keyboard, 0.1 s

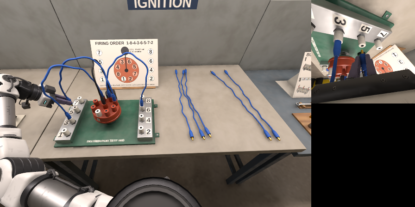R -431 499 479, 51 77 37, -60 2 80, 15. Base. Head -2 47. Camera 634, 0 73 68, 100 0 0

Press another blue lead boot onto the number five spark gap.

> d1 f2 w1 x15
